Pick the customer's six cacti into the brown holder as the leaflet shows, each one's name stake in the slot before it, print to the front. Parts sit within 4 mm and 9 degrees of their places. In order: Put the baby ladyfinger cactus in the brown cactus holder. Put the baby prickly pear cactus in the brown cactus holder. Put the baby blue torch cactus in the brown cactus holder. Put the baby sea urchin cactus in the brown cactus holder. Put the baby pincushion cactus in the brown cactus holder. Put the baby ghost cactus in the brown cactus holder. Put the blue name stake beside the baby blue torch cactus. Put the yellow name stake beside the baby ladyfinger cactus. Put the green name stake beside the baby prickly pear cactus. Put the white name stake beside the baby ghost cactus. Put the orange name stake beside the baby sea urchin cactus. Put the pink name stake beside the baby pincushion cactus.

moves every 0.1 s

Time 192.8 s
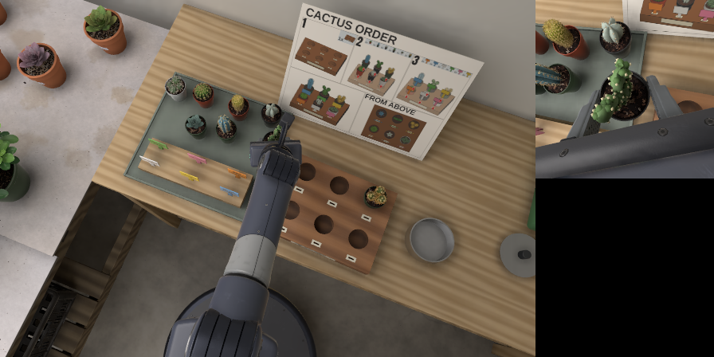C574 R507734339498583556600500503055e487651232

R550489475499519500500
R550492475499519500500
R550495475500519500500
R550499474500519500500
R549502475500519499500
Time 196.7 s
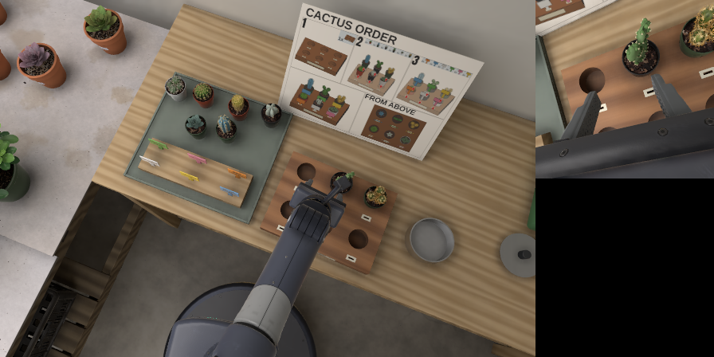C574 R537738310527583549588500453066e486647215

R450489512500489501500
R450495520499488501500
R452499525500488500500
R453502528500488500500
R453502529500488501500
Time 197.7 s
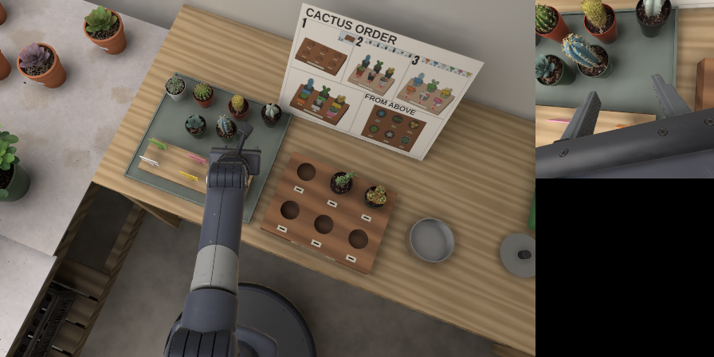C574 R486736336505583556600499493066e480650229

R472506535501493500500
R483505528501495500500
R493503518
R499501508
R500500502
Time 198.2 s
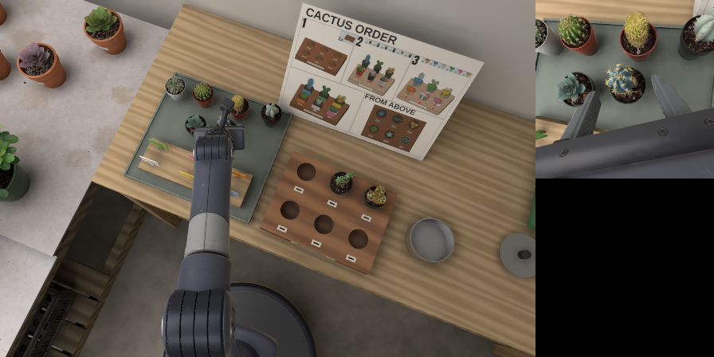C574 R476739350499583556600500502066e478654241

hold
hold
R501504502
R502509505
R502518508500500501500
R501523509
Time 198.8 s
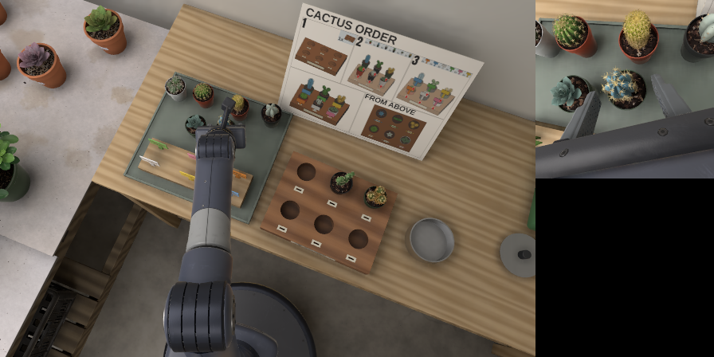C574 R476744353499583556600500502066e478656244

R501521506
R501514502
R501506500
R500501499
R500499499
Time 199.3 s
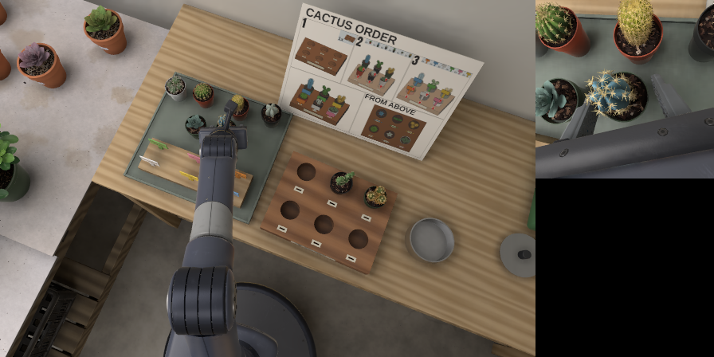C574 R476751355498583556600501502066e478659249

hold
R501499499500500500493
hold
hold
R500499499500500500493
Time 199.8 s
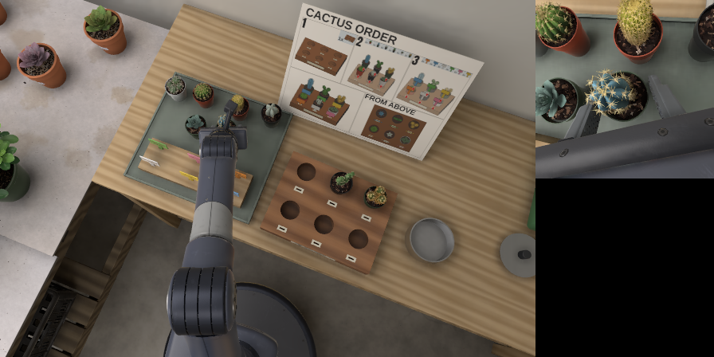C574 R476750355498583556600501502059e478659248

hold
R500499499500500500493
hold
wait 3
R501492499
R502484499
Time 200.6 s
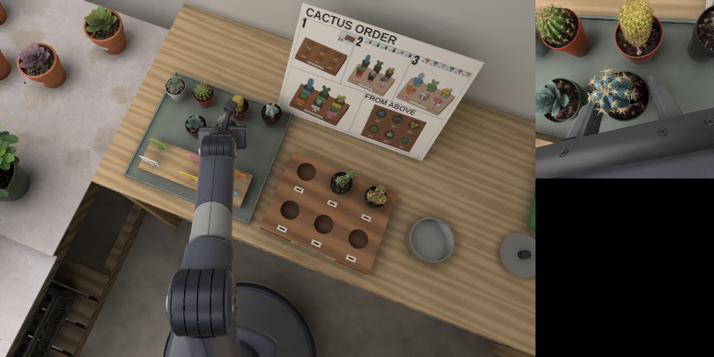C574 R476748355499583556600501502055e478658248

R509473495500502500500
R519467489500504500500
R531467483500507500500
R540475479500509500500
R545483477500509500500
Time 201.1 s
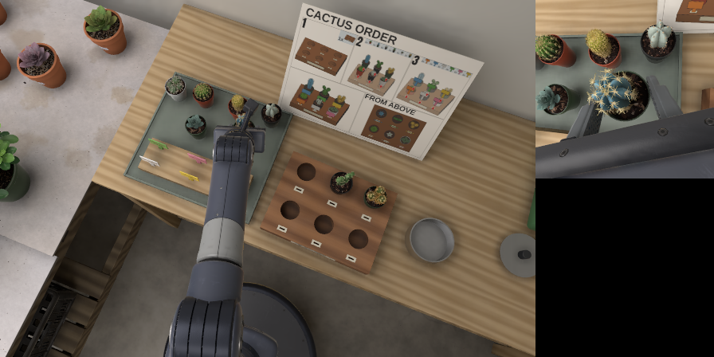C574 R489735348504583556600501492055e481653237

R547487476500510500500
R547491475500511500500
R548494475500511499500
R548498475500510499500
R548503476500510500500
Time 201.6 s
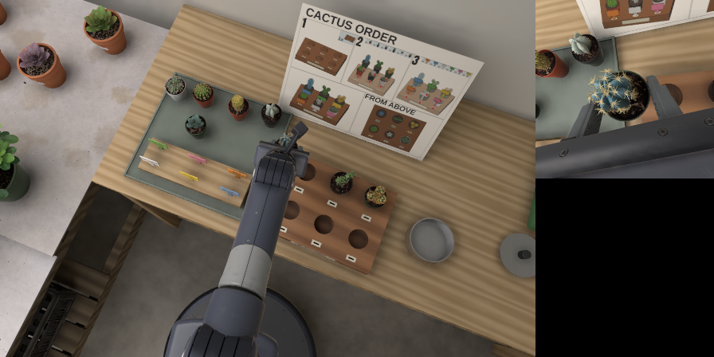C574 R517731333515583554596501472055e486649227

R542512479500509500500
R534520482499508499500
R519521489
R507517496500502500500
R501509499
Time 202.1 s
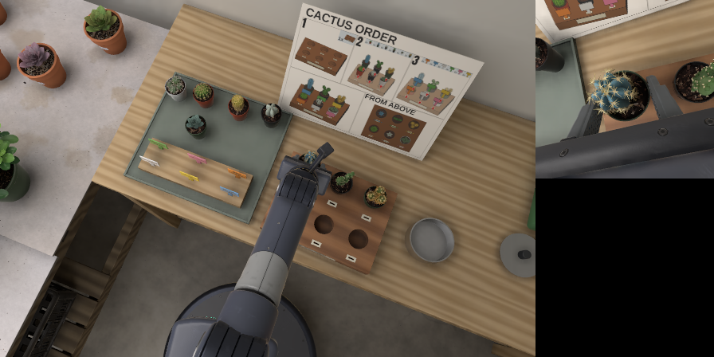C574 R529739327520583552593500463055e489650227

hold
hold
hold
R499502500
R499505500
R500510500
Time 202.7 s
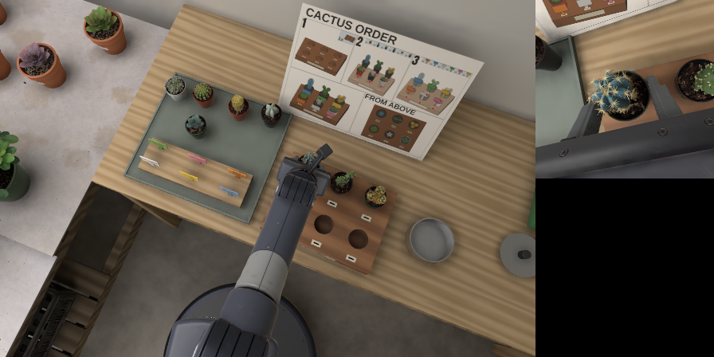C574 R528742327520583552593500463055e490650228

R500514500
R500516500
R500516500
R500512499
R500507499
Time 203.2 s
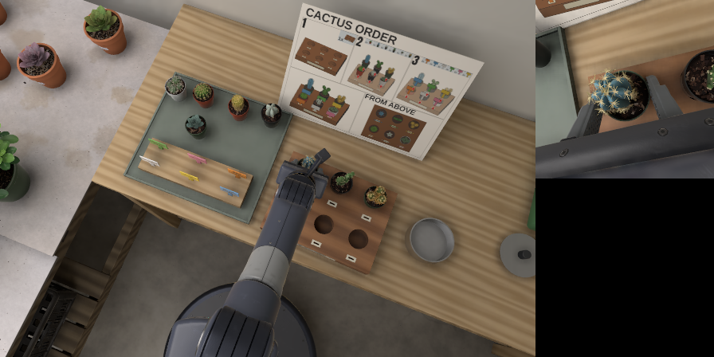C574 R528750327520583552593500463055e491652232

hold
hold
hold
R500499499500500500511
hold
hold
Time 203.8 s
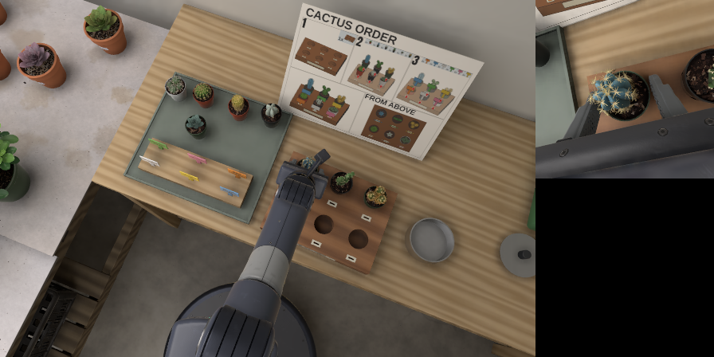C574 R528750327520583552593500463066e491652232

hold
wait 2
R499496495
R496490490
R489480482500499500500
R481471478500497500500
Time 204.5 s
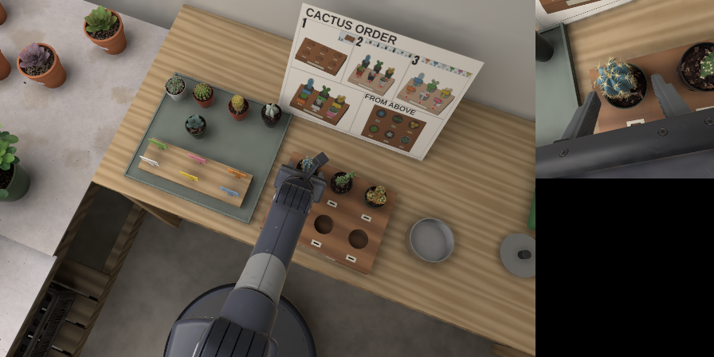C574 R527747324520583552593500463066e489650227

R471468484500495500500
R463471495500493500500
R458477510500491500500
R458484522500489500500
R460491531500489500500
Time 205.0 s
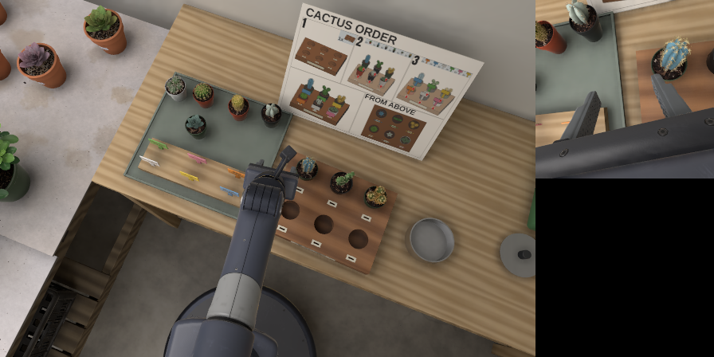C574 R509733323514583554597500475066e482647217

R461495535500489500500
R462496537500489501500
R463497536500489501500
R463497536500489500500
R463497536500489500500
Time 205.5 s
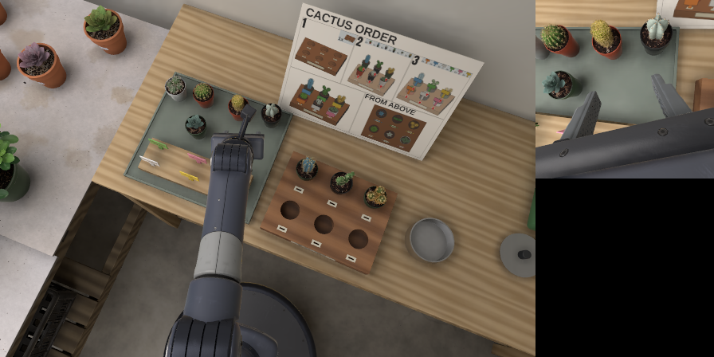C574 R486730344502583555600499497066e481651233

R464498536501489501500
R464501537501489501500
R466505538501490500500
R469509538501492500500
R474514536500494500500
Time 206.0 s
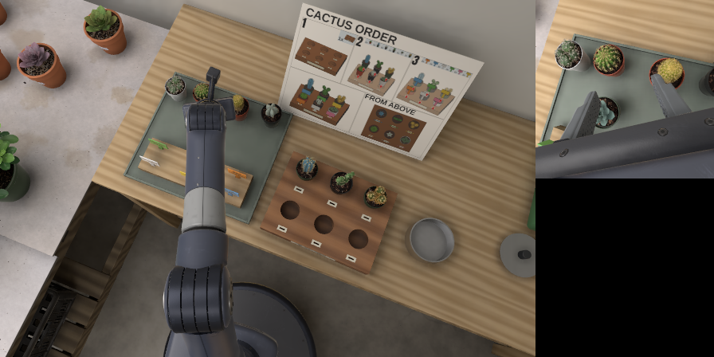C574 R467732365491583555599500516066e476661251

R480518533500495500500
R488516523501497501500
R495511513
R499504505
hold
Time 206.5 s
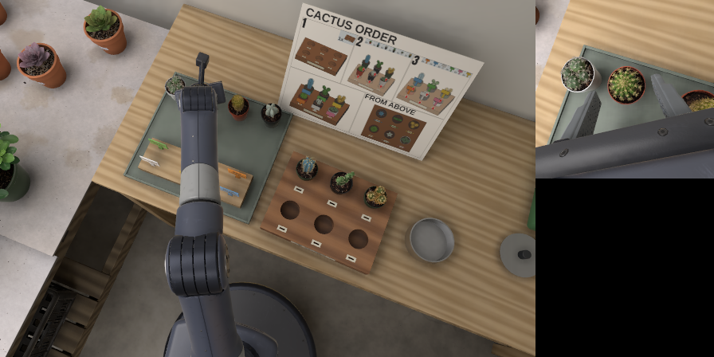C574 R461740377488583554598500520066e474670263

hold
hold
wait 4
R501502502
R500508505
R499517507500499499500
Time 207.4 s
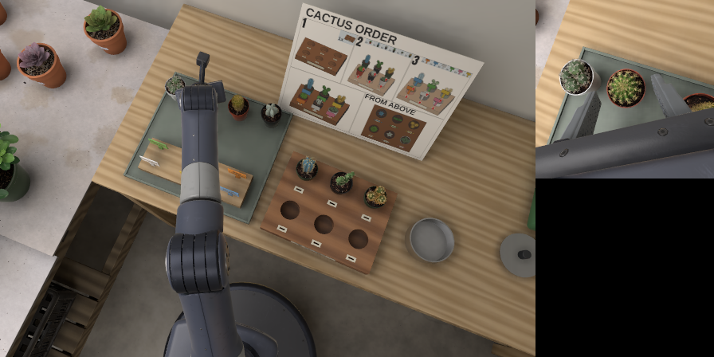C574 R461741378488583555598500520066e474671264

R498523507
R499520505500500500500
R500513502
R500505500
R500501499
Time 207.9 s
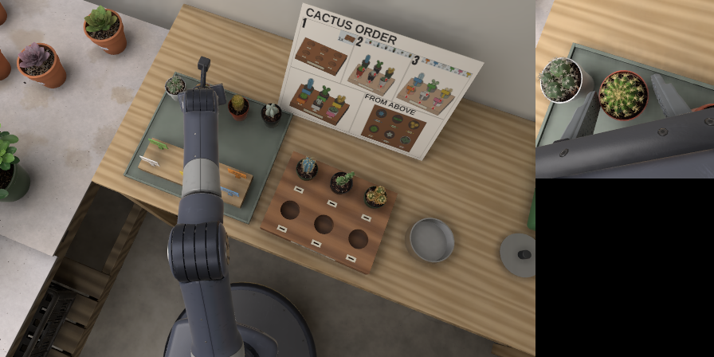C574 R460750381489583554598500521066e474675268

hold
hold
R501498499500500500493
hold
R501499499500500500493
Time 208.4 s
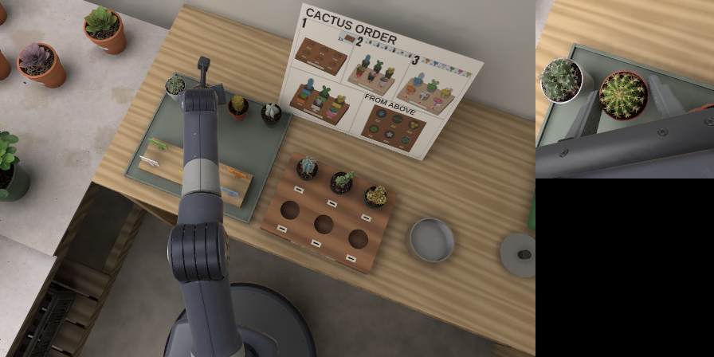C574 R460750381489583554598500521059e474675268

hold
R501499499501500500493
hold
R500499499500500500500
hold
